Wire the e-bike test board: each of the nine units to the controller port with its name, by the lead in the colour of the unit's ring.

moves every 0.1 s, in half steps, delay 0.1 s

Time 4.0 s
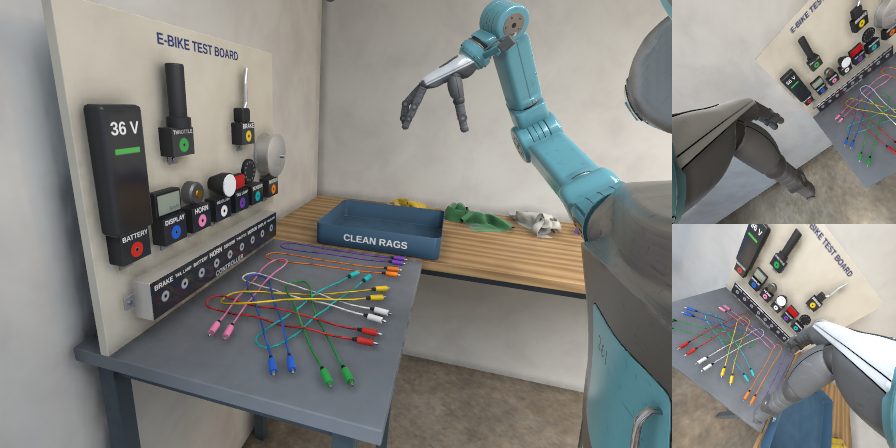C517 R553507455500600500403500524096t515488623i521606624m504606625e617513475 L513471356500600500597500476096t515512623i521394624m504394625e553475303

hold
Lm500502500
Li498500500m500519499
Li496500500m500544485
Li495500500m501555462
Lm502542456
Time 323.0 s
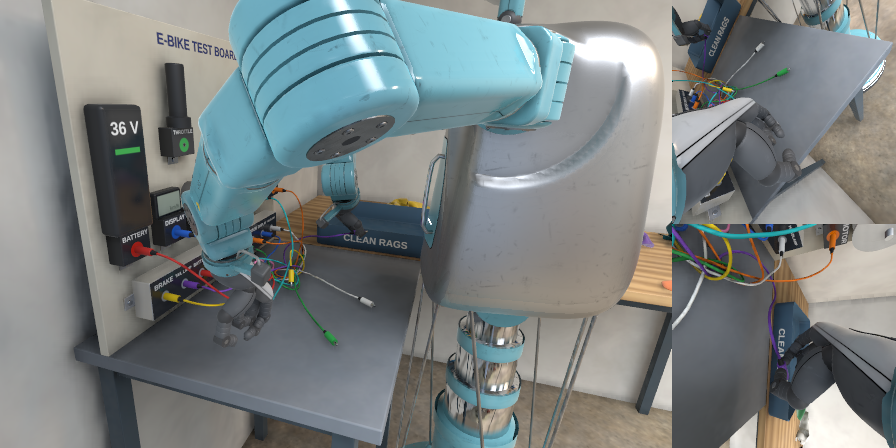C517 R518577480554579527455500589002t518535607i519558608m507545563e514491498 L468585373474594478460469414012t518472606i518434608m506456574e499495312

R470488499500460500500
R471488500500462500500
R471488500499462502500
R470488499499462502500
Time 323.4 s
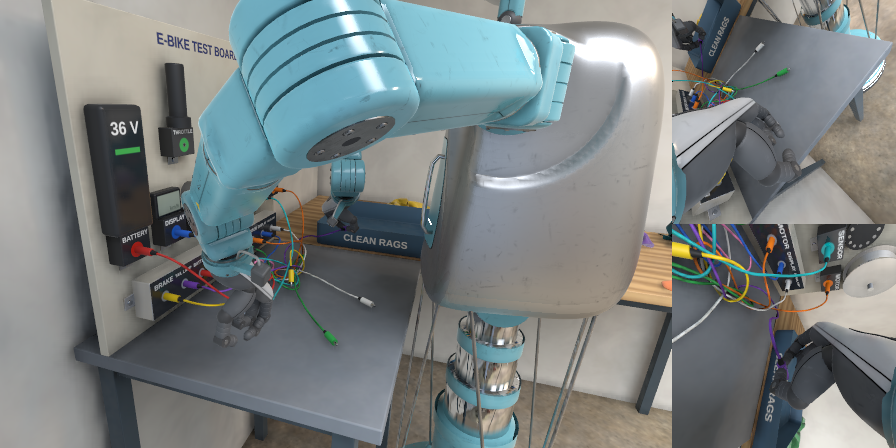C517 R511574481544580542431500573002t518535607i519558608m507545563e514486496 L468585373474594478460469414012t518472606i518434608m506456574e499494312

R470488499500462500500e502492511
R471488500500460500500e504494519
R471490500500460500500e505492518
R471488500500462500500e506494526
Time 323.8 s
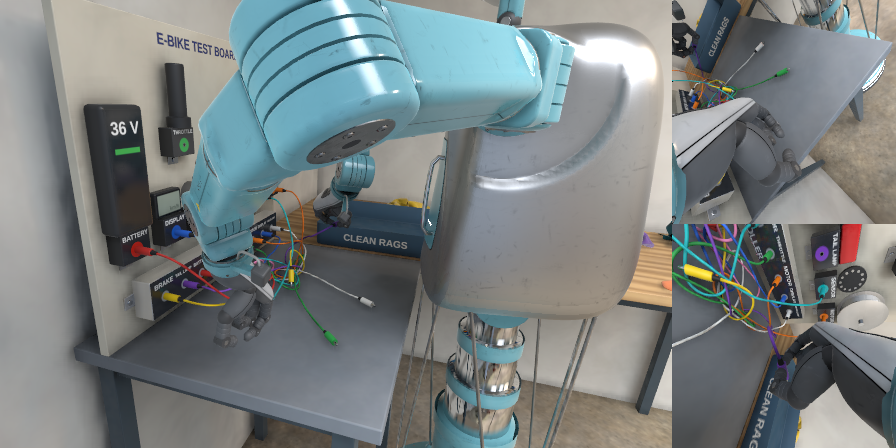C517 R504571481530580552413500550002t518535607i519558608m507545563e514484498 L468585373474594478460469414012t518472606i518434608m506456574e500495312

R472488498500462500500e508496532
R471490500498462499500e510502536
R470488499499462502500e513506545
R471488500499462502500e517516550
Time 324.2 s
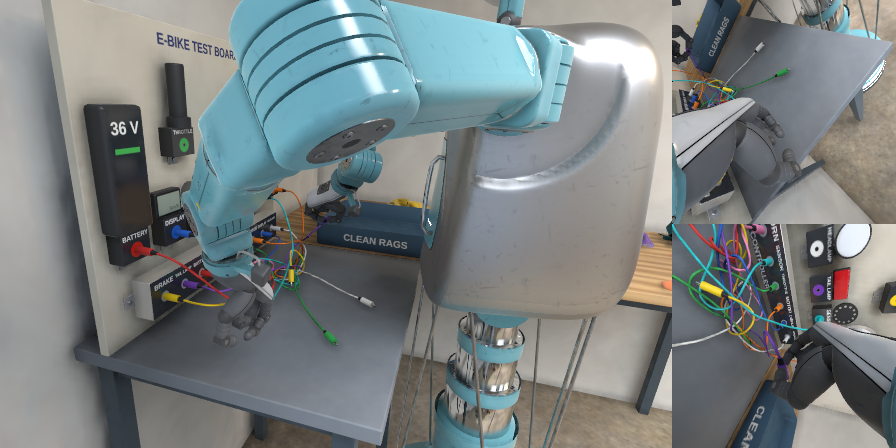C517 R497569481515580558403501523002t518535607i519558608m507545563e516485506 L468585373474594478460469414012t518472606i518434608m506456574e500495312

R471488500500460500500e517506546
R470490499500460500500e515488535
R470488499499462502500
R471488500499462502500
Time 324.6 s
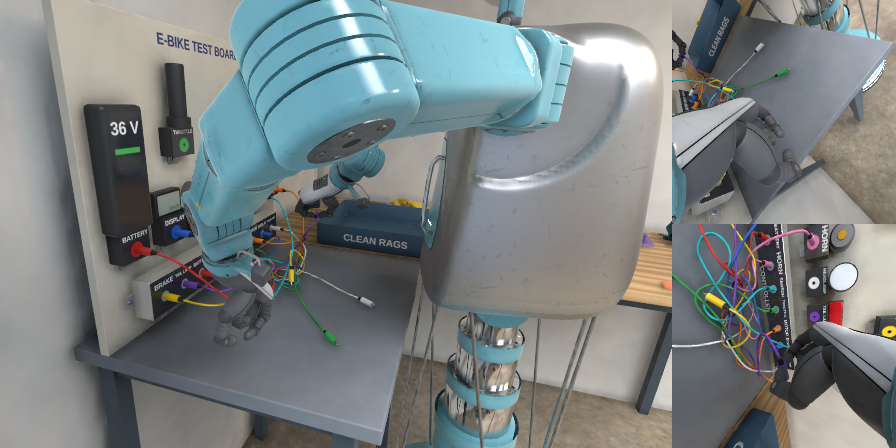C517 R490566481497580560400500494002t518535607i519558608m507545563e520483514 L468585373474594478460469414012t518472606i518434608m506456574e500495312

R471488500500462500500e522490539
R471488500498460499500e530502549
R471490500498460499500e534506557
R471488500500462500500t500511493i502488492e531498547
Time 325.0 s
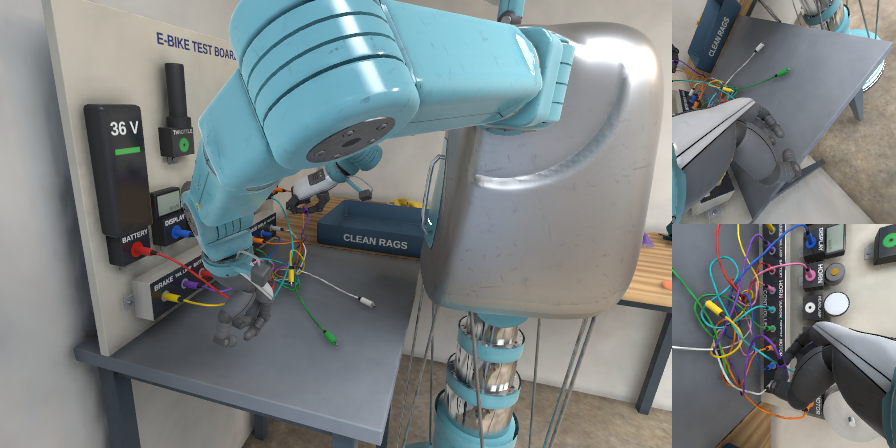C517 R483564480480580556406500466002t518535607i519558608m507545563e525482523 L468585373474594478460469414012t518472606i518434608m506456574e499494312

R468488500500462500500t500514492i502486491e524482528
R468488500500462500500t501516490i503484489e524468526
R471488500498462499500t501519489i503482488e525472524
R471488500498460499500t503520487i503480485e524478521
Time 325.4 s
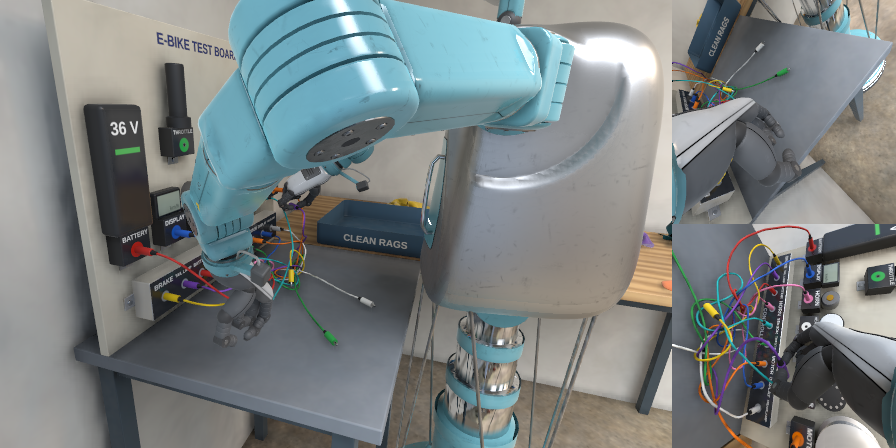C517 R476561480465580548419501441002t517535606i520558608m507545563e530478529 L468585373474594478460469414012t518472606i518434608m506456574e500495312

R468488500499460502500t504522485i504478483e523478520
R471490500498462499500e518486517
R470490499497462498500e515482510
R466490501496462495500e509476501
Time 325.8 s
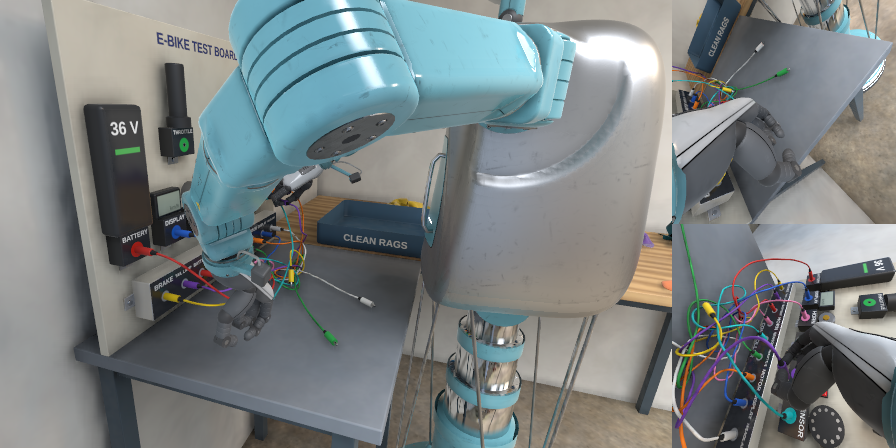C517 R469559479453581536439501420002t517535606i519558608m507545563e534474532 L468586373474594478460469414012t518472606i518434608m506456574e500495312

R463494501494462491500
R464498500493466488500
R471500500493476488500
R482502502495488489500
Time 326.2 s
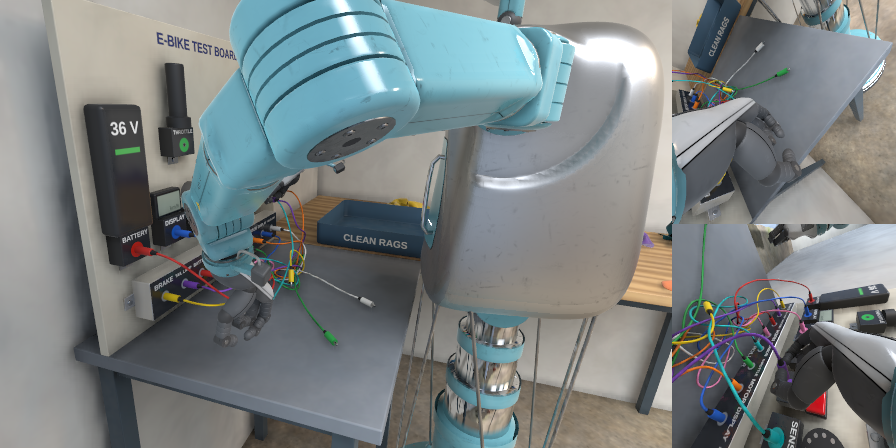C517 R461558479451585521462501408002t518535607i519558608m507545563e533469528 L468585373474594478460469414012t518472606i518434608m506456574e500495312

R487504501495494489500t502519488i504481486
R487504501497494491500t501515491i503484489m500500498
R485500497496492492500t501511493i502488492
R487502498496492492500t501510494i502489493m500500499e492510494
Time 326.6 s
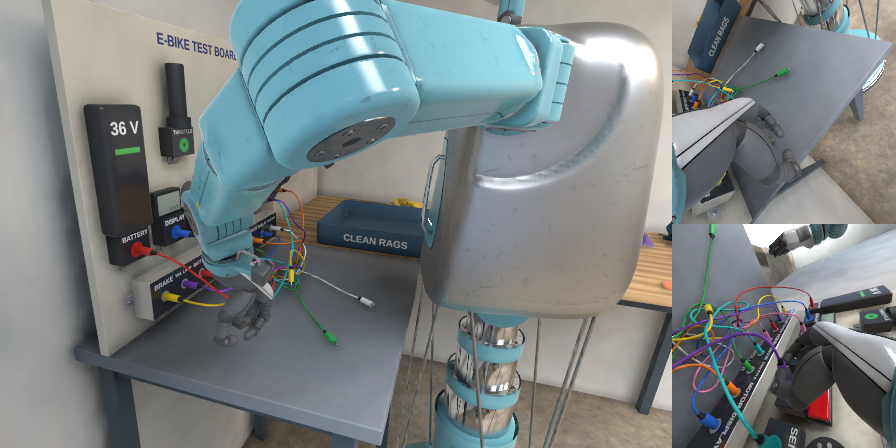C517 R458559479456589515468500405002t517535607i519558608m507546562e529466523 L468585373474594478460469414012t518472606i518434608m506456574e500495312

R485508504496496485500m500500501e489522498
R482514509496498478500e482528490
R483512508496500481500
R492506502497500491500t501513494i501487492
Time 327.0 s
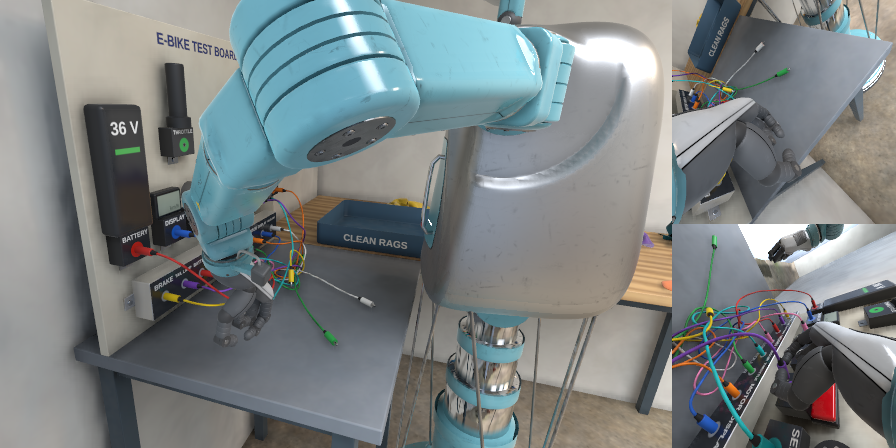C517 R455561480467594511471501404002t517535606i520558608m507546562e527471521 L468585373474594478460469414012t518472606i518434608m506456574e499494312

Rt501512494i501488492
Rt501510495i499490493
Rt503509496
hold
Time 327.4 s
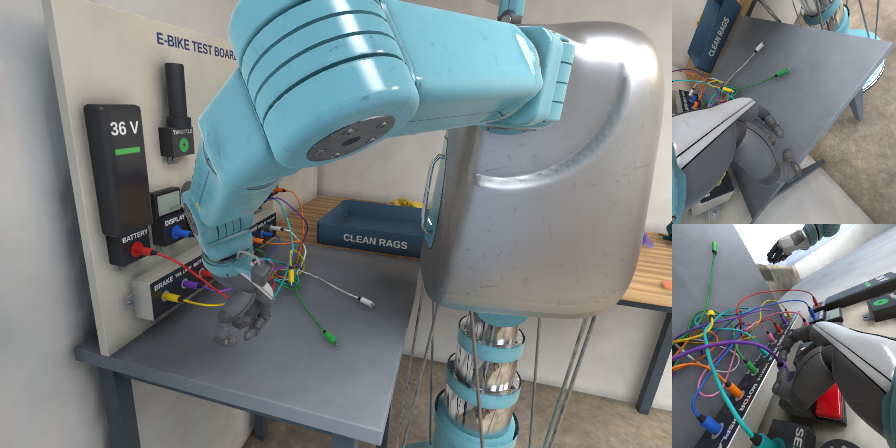C517 R455561480469595510471500404001t515536605i521558608m507546562e526471521 L468585373474594478460469414012t518472606i518434608m506456574e499494312

hold
hold
hold
hold
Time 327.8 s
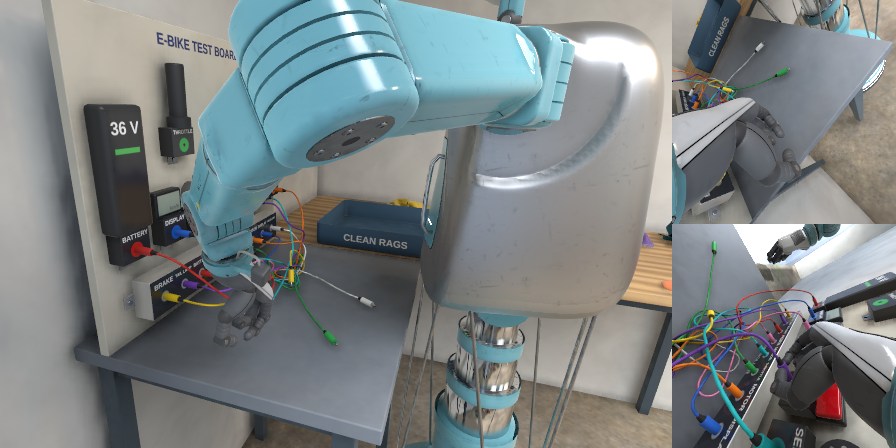C517 R455561480469595510471500404002t518535606i518558607m507546562e526471521 L468585373474594478460469414012t518472606i518434608m506456574e499494312

hold
hold
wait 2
R496502499501496506500
R493506500503492509500
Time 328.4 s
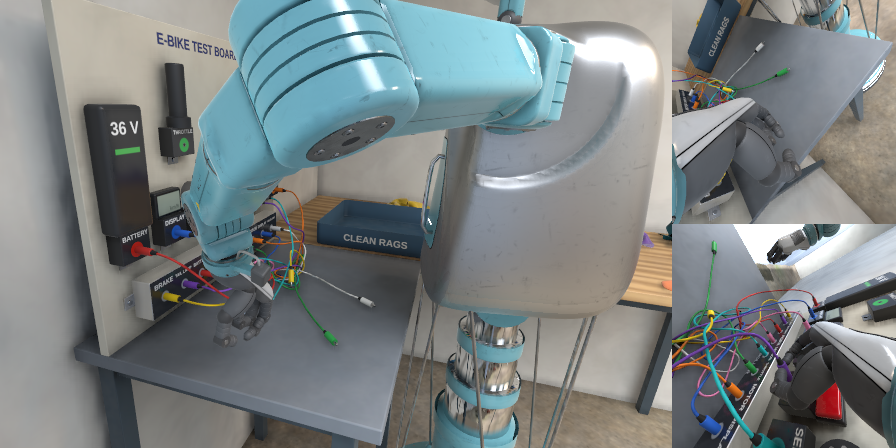C517 R454561480467594510472500404002t518535606i518558607m507546562e526472521 L468585373474594478460469414012t518472606i518434608m506456574e499494312

R492506502503492509500
R492506502502494508500
R492502502501496506500
R492502502501498503500
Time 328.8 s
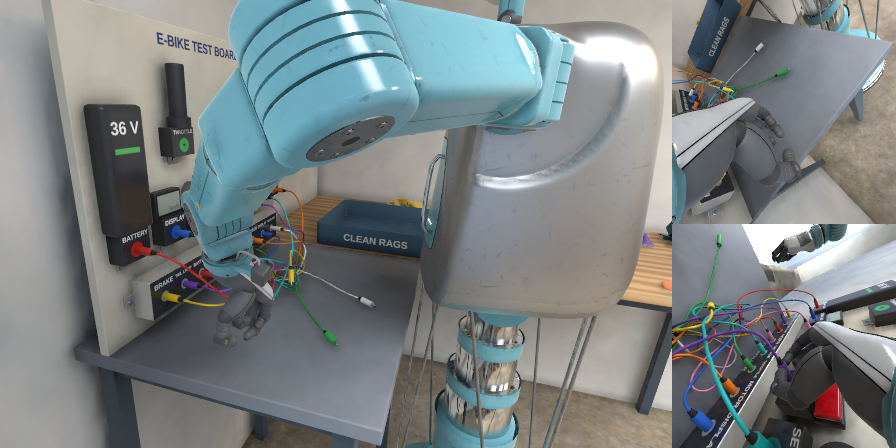C517 R452562480461592510476500403002t518535606i518558607m507546562e526475522 L468585373474594478460469414012t518472606i518434608m506456574e499494312

R492500502
R493500503
R493500503
R493500503
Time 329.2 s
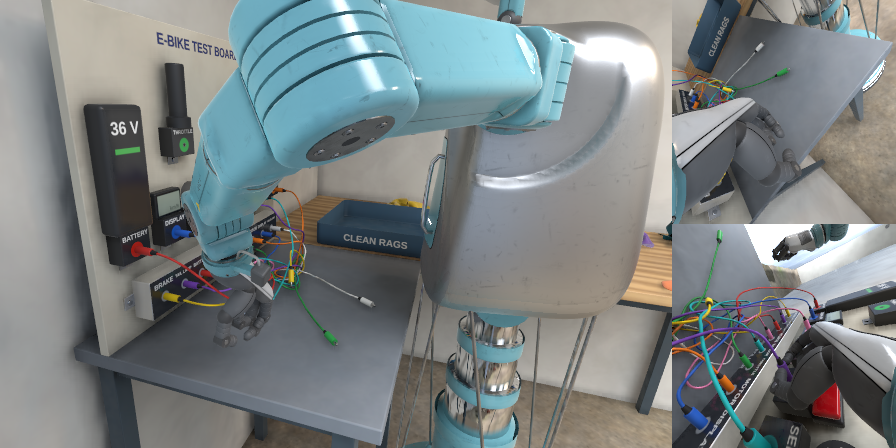C517 R451562481461592509477500403002t518535606i518558607m507546562e526476522 L468585373474594478460469414012t518472606i518434608m506456574e499494312

R493498503
R495498504t500511494i502489493
R495500504t501514493i503487492
Rt501516491i503485490
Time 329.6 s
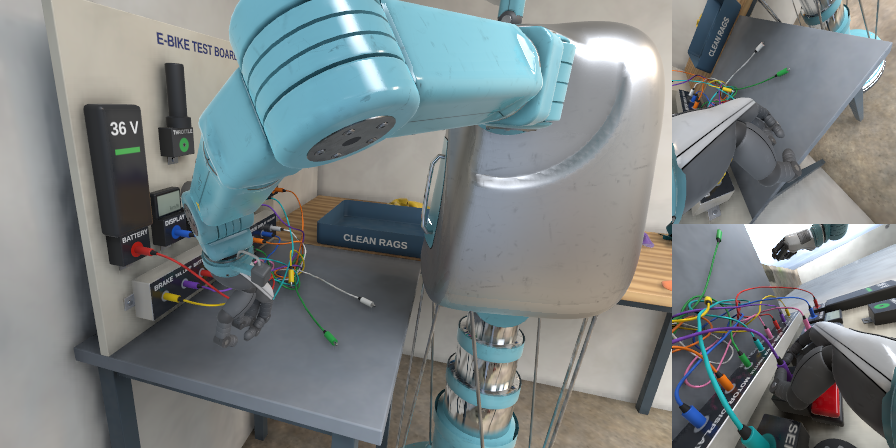C517 R450562481461592509477500403002t518535606i518558607m507546562e526476522 L468585373474594478460469414012t518472606i518434608m506456574e499494312

Rt501518489i504483488
Rt502520487i505481486
Rt502522486i504479485
R496500502
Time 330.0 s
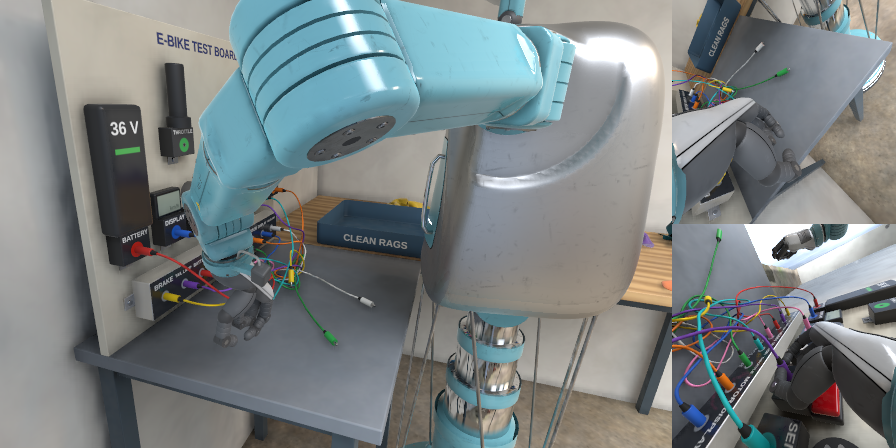C517 R450562481461592509477500403002t519535606i518558607m507546562e526476522 L468585373474594478460469414012t518472606i518434608m506456574e499494312

R493500503
R491500506i505479484
R487500508
R482498512
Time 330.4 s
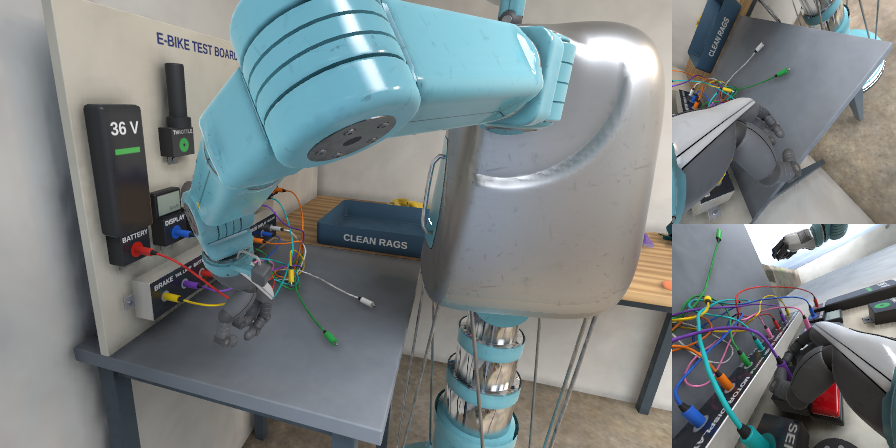C517 R450562481461592509477500403001t519535606i519558607m507546562e525476521 L468585372474594478460469414012t518472606i518434608m506456574e499494312

R477496516
R481496514
hold
hold
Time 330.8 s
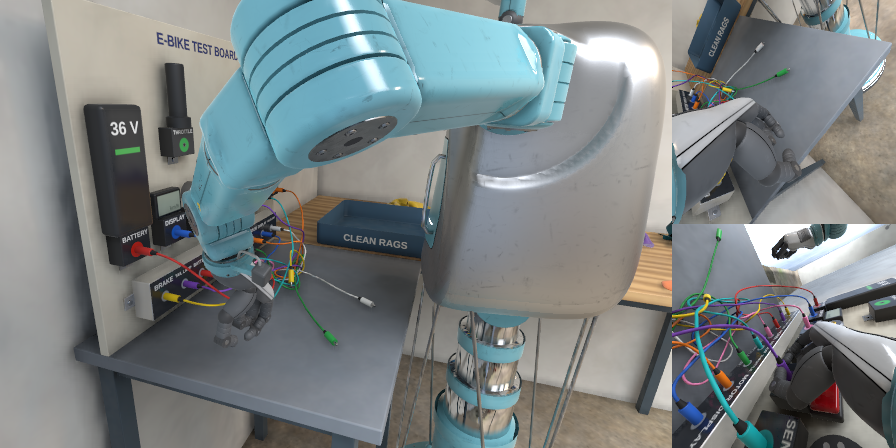C517 R449562481462592509478500402001t520535606i519558607m507546562e525477521 L469585372474594478460469414012t518472606i518434608m506456574e500494312

R493498507
R501500503
R503500499
R504500498
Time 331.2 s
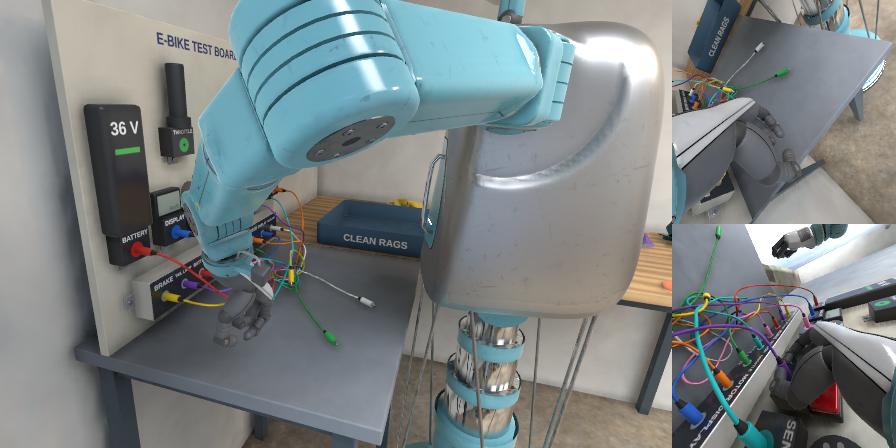C517 R449562481461592509477500403001t519535606i518558607m507546562e525477521 L468585373474594478460469414012t518472606i518434608m506456574e499494312

R503500499
Rt500517490i504483489
Rt500506497i501494497
Rt500499500i500501500
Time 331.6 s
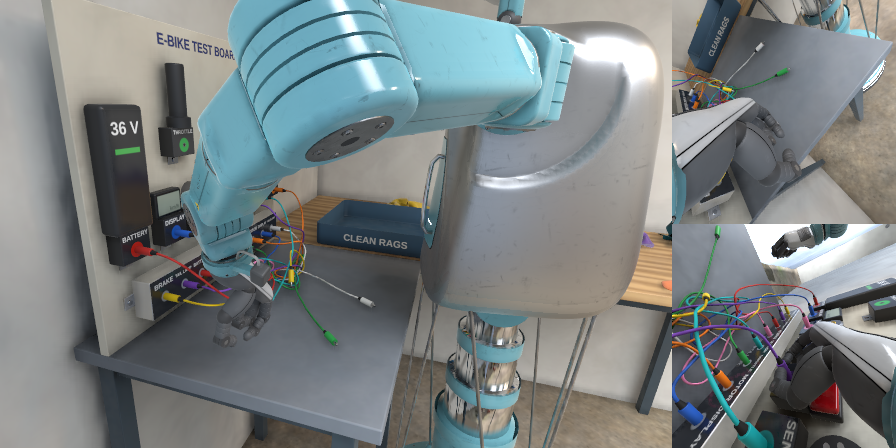C517 R449562481461592510477500403001t519535606i518558608m507546562e525477521 L468585373474594478460469414012t518472606i518434608m506456574e499494312

R500500500t501498500
Rt501498500i500502499
Rt501497500i500502500
Rt500494500i499506500m500499502
Rt499493501i499506500m500498506
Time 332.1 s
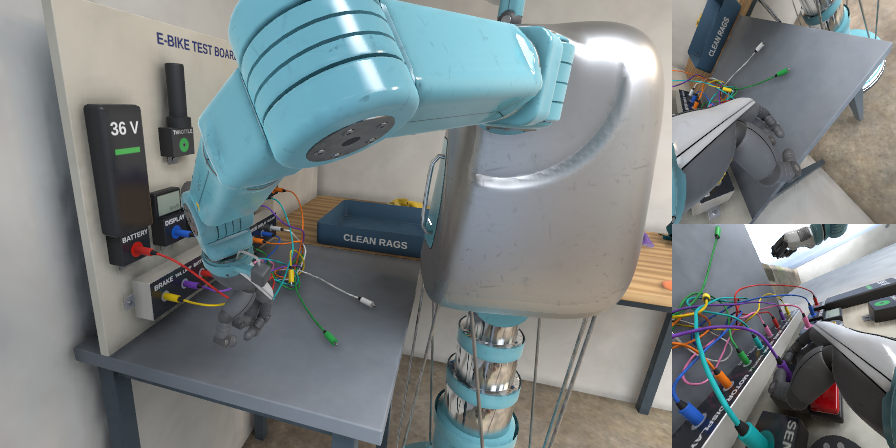C517 R449562481461592510477500403006t519532606i518560608m507545562e525477521 L468585373474594478460469414012t518472606i518434608m506456574e499494312

Rt498497500m500498507
Rm500499507
R503496499m500500506 L500496500
R512482496m500500505 L494480501
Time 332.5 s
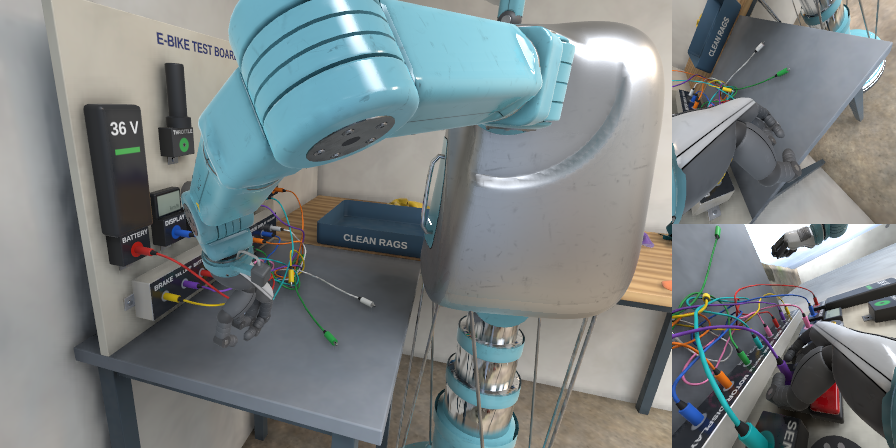C517 R449562481461592509477500403012t518528606i517566607m507543571e525476521 L468585373474594478460469414012t518472606i518434608m506456574e500494312

R522468493500498500500 L488458504
R531464490502488497500 L481432507
R536472486504478491500 L473414508
R535486485505470486500e503496502 L470404509
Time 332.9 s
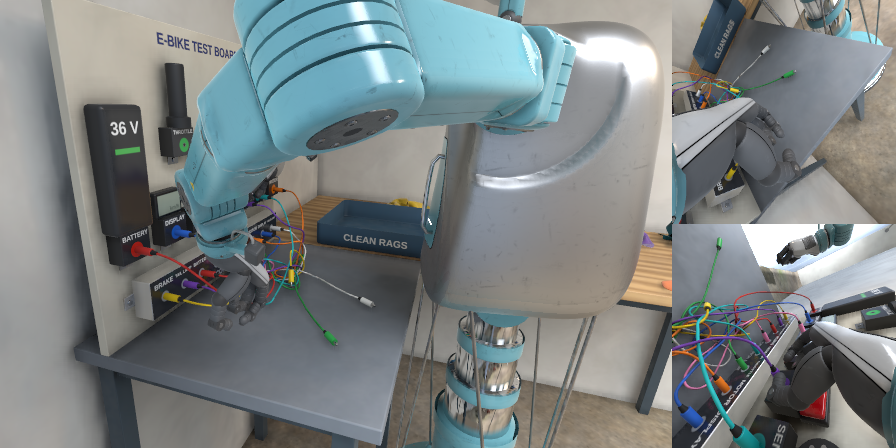C517 R454556479462592508482502402012t518528606i517566607m507543574e528469522 L465574374474594478460469414012t518472606i518434608m506456574e501491311

R529498486507466486500e494516501 L470402509
R524504490509464487500e492526502 L470406509
R523504487509464487500e487526494 L473414508
R523506487509466487500e486528493 L481432507e498488506
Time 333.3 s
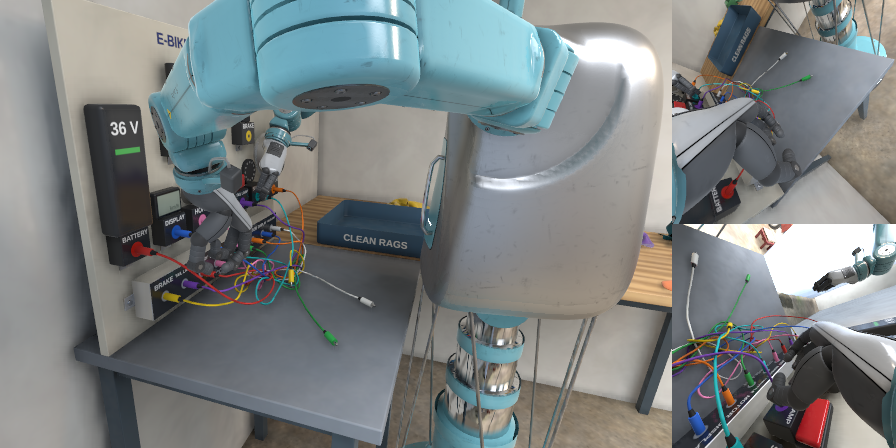C517 R461556476470595505508507401012t518528606i517566607m507543574e527473522 L459554375474594478460469414012t518472606i518434608m506456574e500485312

R523508487512466486500e485532490 L486454503e494484505
R521508487512466489500e480522479 L492476502e495480504
R523510487512464489500
R522508486514464490500 L500500500
